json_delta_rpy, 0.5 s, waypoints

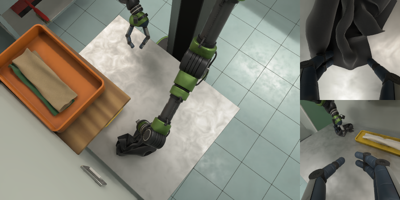R 313 -39 1008, 69 47 -54, 57 -82 0, 24, tips 0 -21 145, 12 20 146, -12 20 147. L 585 256 837, 1 2 -100, -23 -97 -2, 82, tips 0 51 145, 12 -47 146, -12 -48 147. Base. Camera 726 415 2141, -21 -19 -96, -66 75 0

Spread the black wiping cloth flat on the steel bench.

{"right": {"position": {"x": 0.1, "y": 0.0, "z": -0.1}, "rotation": {"roll": -0.1, "pitch": 0.3, "yaw": 0.2}, "thumb": {"thumb_x": 0.0, "thumb_y": 0.0, "thumb_z": 0.5}, "index": {"index_x": 0.0, "index_y": 0.1, "index_z": 0.2}, "middle": {"middle_x": 0.0, "middle_y": -0.2, "middle_z": -0.5}}, "left": {"position": {"x": -0.1, "y": 0.6, "z": -0.4}, "rotation": {"roll": 0.1, "pitch": -0.1, "yaw": 0.5}, "grip": 0.69, "thumb": {"thumb_x": 0.0, "thumb_y": 2.8, "thumb_z": 0.0}, "index": {"index_x": 0.0, "index_y": -3.3, "index_z": 0.0}, "middle": {"middle_x": 0.0, "middle_y": -3.2, "middle_z": 0.0}}, "base": {"forward": 0.6, "left": 0.1, "turn_left": 0.0}}
